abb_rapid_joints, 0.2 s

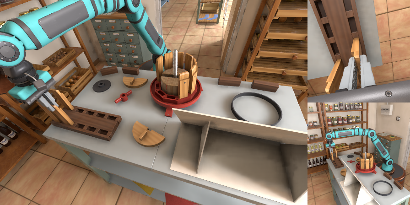R joints 34 28 63 0 88 80, 785 -494 140, 0 0 -100, 91 -41 0, 8. Camera 1179 -123 508, -68 0 -74, 11 99 -10
MoveAbsJ [34.4,28.4,63.3,0.2,87.8,79.9], vmax, fine, tool0;
g_MoveTo 8.3;

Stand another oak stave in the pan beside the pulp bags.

g_MoveTo 0.0;
